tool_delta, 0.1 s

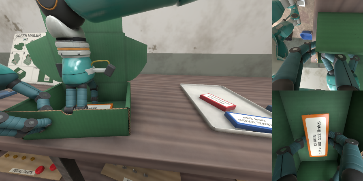R -132 163 214, 0 100 0, 6 0 -100, 53, tips 0 -36 145, 12 33 146, -12 33 146. L -185 130 137, 63 77 0, 0 1 100, 0, tips 0 7 145, 12 -7 146, -12 -6 146. Base. Head 0 25. Camera 183, 0 42 91, 100 0 0

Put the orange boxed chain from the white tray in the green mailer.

R500500501500500500505t500497500i500503500m500503500 L503499503500500500500t500479489i500517492m500519490 B500500500
